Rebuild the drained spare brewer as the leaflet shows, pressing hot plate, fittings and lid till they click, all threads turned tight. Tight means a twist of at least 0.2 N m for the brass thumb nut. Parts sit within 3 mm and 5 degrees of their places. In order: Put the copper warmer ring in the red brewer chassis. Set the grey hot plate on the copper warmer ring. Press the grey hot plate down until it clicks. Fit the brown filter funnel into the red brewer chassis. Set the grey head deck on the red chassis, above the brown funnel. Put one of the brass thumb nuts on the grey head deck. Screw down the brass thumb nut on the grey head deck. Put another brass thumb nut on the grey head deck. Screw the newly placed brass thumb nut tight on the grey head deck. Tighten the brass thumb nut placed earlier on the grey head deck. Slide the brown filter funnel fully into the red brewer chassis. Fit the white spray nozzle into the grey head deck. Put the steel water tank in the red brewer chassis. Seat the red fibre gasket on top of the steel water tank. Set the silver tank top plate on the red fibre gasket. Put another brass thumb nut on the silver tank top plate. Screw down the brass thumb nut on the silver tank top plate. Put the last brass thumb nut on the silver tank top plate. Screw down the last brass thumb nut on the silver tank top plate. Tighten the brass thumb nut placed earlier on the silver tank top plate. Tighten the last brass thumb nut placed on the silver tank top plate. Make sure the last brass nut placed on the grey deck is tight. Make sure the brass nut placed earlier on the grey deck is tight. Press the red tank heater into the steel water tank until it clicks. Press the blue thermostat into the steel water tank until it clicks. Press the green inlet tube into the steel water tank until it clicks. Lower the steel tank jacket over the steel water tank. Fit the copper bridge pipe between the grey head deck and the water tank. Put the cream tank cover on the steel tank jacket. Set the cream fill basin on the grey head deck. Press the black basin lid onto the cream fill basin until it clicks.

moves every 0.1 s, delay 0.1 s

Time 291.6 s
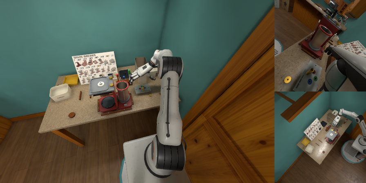C550 R517676425500600500403500476136t521448650i530684647m505684649r482685643l456674622e541572343

R501505499t500510509i500488513m500489512r500488512
R501510499t500512511i500488512m500488512r500488512
R500515500t500511510i500489510m500490510l501499502
R500518500t500504504i500495505m500495505r500495504l501499501
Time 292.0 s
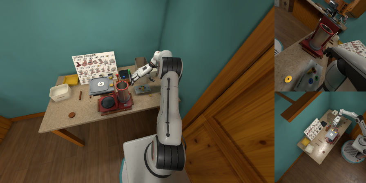C550 R517680425500600500403500476136t521459660i530672660m505673661r482674656l459668629e541573344

R501519499t500501501i500497503m500497503r500496503l501498502
R501518500501500500500t500500499l501497503
R501519500t500501500m500499500
R501518499t500502501l500499501
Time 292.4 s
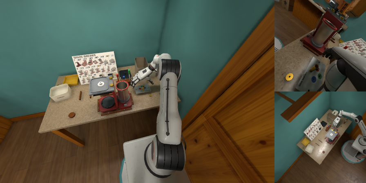C550 R517688426500600500403500476136t521462662i530668664m505669665r482669659l460666631e541578346

R501516499
R500514500t500501500
R500512500t500497498i500498500m500499500
R500510499t500500499i500499500m501500500
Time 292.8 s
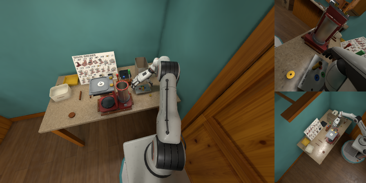C550 R517696426500600500403500476136t522465663i530668664m505668665r482669659l460665632e541582348

R501506499t500501500m500501500
R500503499i500501500
R500501499
hold
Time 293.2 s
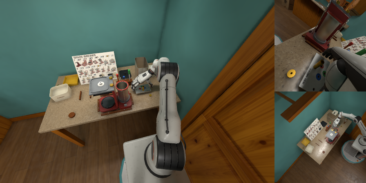C550 R517698426500600500403500476136t522467664i530667664m506669665r482669659l460665632e541584349

Rm500499500
hold
Rt500504503i500495504m500495504r500496504l500497503
Rt500505504
Ri500494504m500495504r500495504l500496504
Rt500501500i500494504m500495504r500494504l500494505
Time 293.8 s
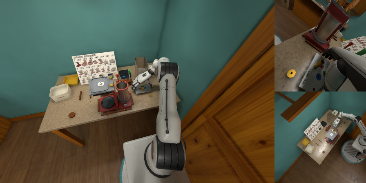C550 R517699426500600500403500476136t522469666i529664667m506665668r482666663l460663634e541584349

Rt500499499i500495504m500495504r500494504l500494504
Rt500501500i500495503m500494503r500495503l500494504
Rt500503502i500494503m500494503r500495503l500495503
Rt500504502i500499500m500498501r500495503l500495504
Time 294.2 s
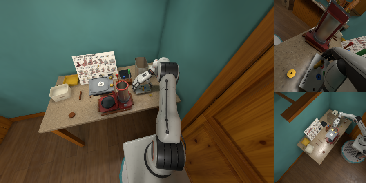C550 R517699426500600500403500476136t522471667i529658672m506658673r482659667l460655640e541584349

Rt500504503m500501500r500496503l500495504
Rm500502499r500495503l500495504
Rt500504503r499500500l500494503
Rt500509502i500495502m500496501r500497501l501500500
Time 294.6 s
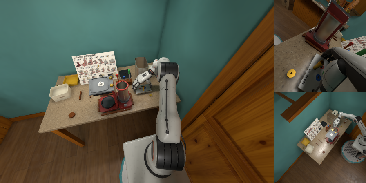C550 R517698426500600500403500476136t522476670i529657672m506657674r482654671l460649645e541584349

Rt500521505i500489504m500492502r500495501l500504498
Rt500530506i500484505m500490502
Rt499528505r501493502
Rt499529505i500483505m500489502l499500500
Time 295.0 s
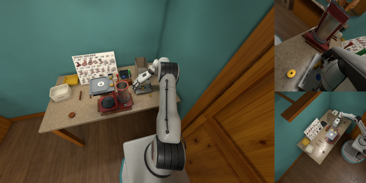C550 R517698426500600500403500476136t523480672i529656673m506655674r482655671l461647646e541584349

hold
Rt497527504
hold
R500499499
R500496499
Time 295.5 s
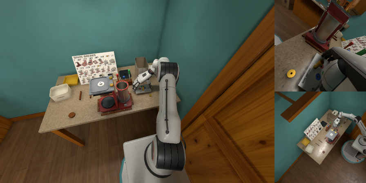C550 R517698426501600501403501476136t523481673i529656672m505656674r482655670l460645647e541583349

R500490498
R499482498500502501500t496526504i500481506r501491502l500502499
R497473497501506501500
R495466495500509500500
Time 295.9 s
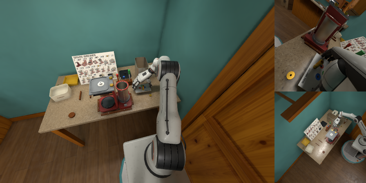C550 R517694425500600501402500478136t523481673i529657673m505656674r482655670l460646646e541581348

R492463494500512500500
R490463492500515500500t495526503m501488502r501492502
R489464490499517500500
R489463490499517500500
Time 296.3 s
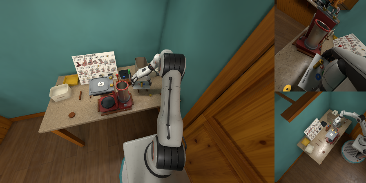C550 R514679422500600501400500498136t523481673i530657673m506656674r482656670l460647646e540566339

R488463491500518501500
R488463491500518501500
R489464490499517500500
R489464490500517500500t494525503
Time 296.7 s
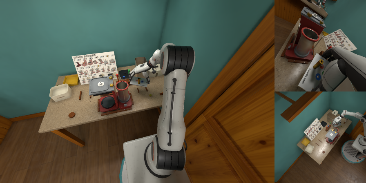C550 R508664419500600500403500526136t523481673i530657673m506657674r482656670l460647646e538552326

R489464491500517500500
R489463490500517500500
R488465490500517500500
R487466489500517500500
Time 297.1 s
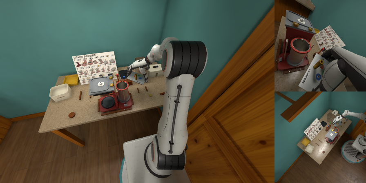C550 R504649415500600500414500551136t521481673i530657673m506657674r482656670l460647646e535541311

R485471488500517500500
R482477486500518500500
R478485482499518500500t497524503r501490503
R474491479500517500500
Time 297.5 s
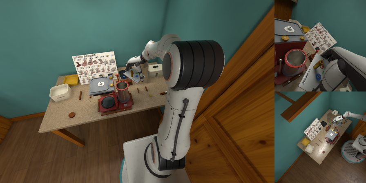C550 R496638410499600500431500572136t521481673i530657673m506657674r482656670l460647646e533535296

R473496479500516500500
R476498480500515500500
R478498481499514500500
R479498482500513500500
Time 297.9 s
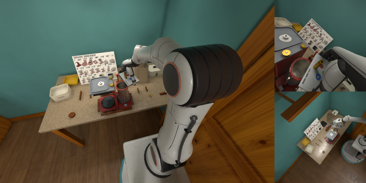C550 R485637401499600500451500587136t521481673i530657673m506656674r482656670l460647646e531532285

R479499484500512500500
R480501485500511500500
R482503486500511500500r500489503
R485505487499510501500
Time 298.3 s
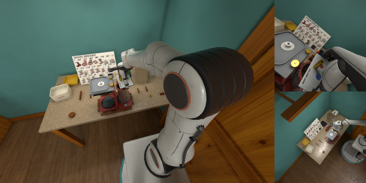C550 R476638395500600500467500594136t521481673i530657673m506657674r482656670l460647646e530531279

R491505492499506501500
R496504496500503500500
R498502498
Rt498523503
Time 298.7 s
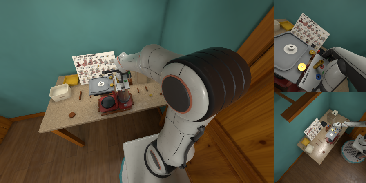C550 R472640391499600500475500597136t521481673i530657673m506656674r482656670l460647646e529531279

hold
R502498499
hold
R501500500499500502500
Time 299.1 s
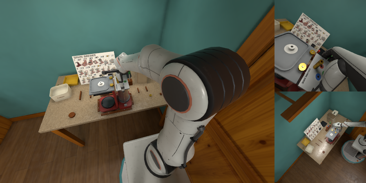C550 R472640391499600500475500597136t523481673i530657673m506656674r482656670l460647646e529531279

R501502501499500503500
R501503501
R501503500t496523503r501488503
R501503499
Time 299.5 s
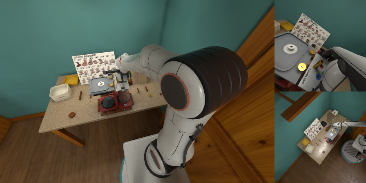C550 R472642392497600499475500597136t523481673i530657673m506656674r482656670l460647646e529531280

R501504499
R501504499
R501504499
R501503500
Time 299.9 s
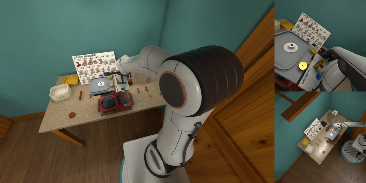C550 R472644392497600499475500597136t523481673i530657673m506656674r482655670l460647646e529531281

R501503500t495522503
R501503499
R501498499
hold
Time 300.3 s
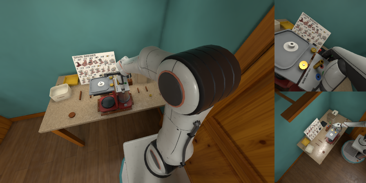C550 R472646392496600499475500597136t522481673i530656673m506656674r482655670l460647646e528531282

hold
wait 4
R501500499
R501501499
R501503499
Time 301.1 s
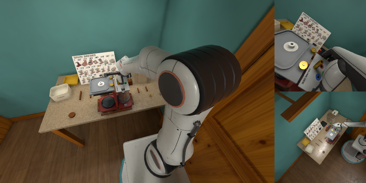C550 R472646392496600499475500597136t522481673i530656673m506656674r482655670l460647646e528531282

R500505499499500500500
R501498499500500500500
R501494500500500500500
hold
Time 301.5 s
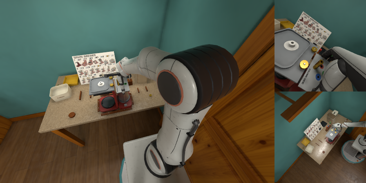C550 R472647392496600499475500597136t522481673i530656673m506656674r482655670l460647646e528531282

hold
hold
hold
R501495499499500500500
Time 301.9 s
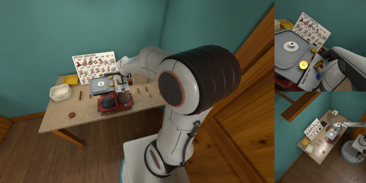C550 R472646392496600499475500597136t522481673i530656673m506656674r482655670l460647646e528531282

R501492499
R500489499t495522503i500482505r501487504
R500488499
R501488500
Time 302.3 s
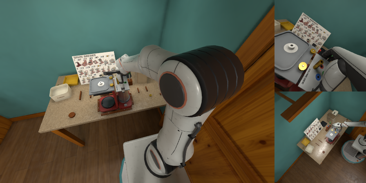C550 R472644392497600498475501597136t522480673i530656673m506656674r482655670l460647646e529531281

R501490500
Rr501486504
R501497499
hold
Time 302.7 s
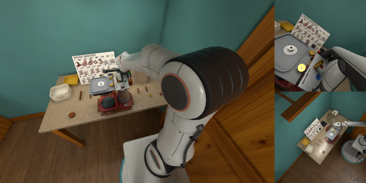C550 R472640392497600498475501597136t522480673i530656673m506656674r482655671l460647646e529531280

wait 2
Rt495521503r501485504
R501499499
R501500499501499500500
R500502499
R500503499
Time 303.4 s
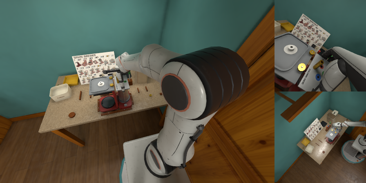C550 R472641392497600499474500597136t522480673i530655673m506655675r482654671l460647646e529531279

R501504499501500500500
R502504500
R501503499
R501503499
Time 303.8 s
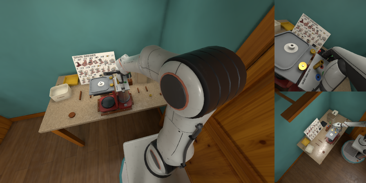C550 R472643392497600500474499597136t522480673i530655673m506655675r482654671l460647646e529531280

R501503499
R501504500
R501504500
R501504499
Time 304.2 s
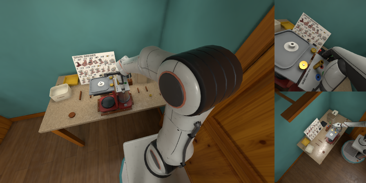C550 R472645392497600500474499597136t522480673i530655673m506655675r482654671l460647646e528531281

R501503499
R501503499
R501503499
R501502499
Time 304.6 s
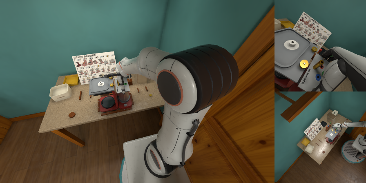C550 R472648392497600500474499597136t522480673i530655673m506655675r482654671l460647646e528531282

R501498499
hold
hold
hold
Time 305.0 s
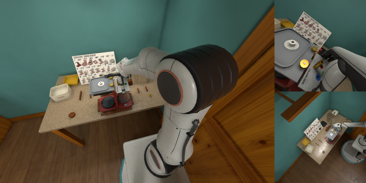C550 R472648392497600500474499597136t522480673i530655673m506655675r482654671l460647646e528531282

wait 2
R500499499t497516503i500487504m500492502r500489503
Rt499505501i500496501m500497500r500496501
Rt500499500i500501500m500501500r500501500
R501499499t500499499i500501499m500501499r500501499l500502499
Rt500499499i500502499m500502499r500502499l500503498
Rt500499499i500502498m500502498r500502498l500503498
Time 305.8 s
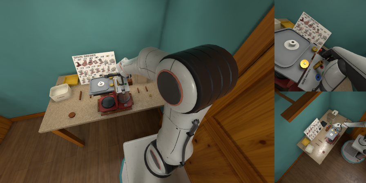C550 R472648392497600500474499597136t522477672i530657673m506657674r482656671l460648646e528531282

Rt499493496i500505496m500505496r500506496l500506496
Rt501491494i500508494m500508494r501508493l501510493
Ri500505496m500506496r500508494
Rt498498498m500503498l500507495
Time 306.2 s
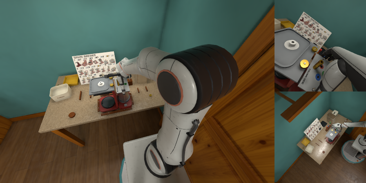C550 R472648392497600500474499597136t522470668i530662668m506662670r482662666l461653642e528531282

Rt498500499l499506495
R501496499
R501492499
R501485500l499502498
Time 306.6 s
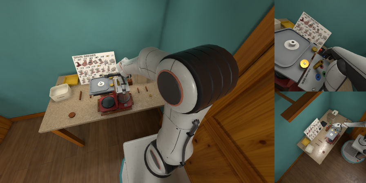C550 R472647392497600500474499597136t521468665i530664666m506665668r482666663l461660636e528531282

R500480500
R500476500
R500474499
R501474499
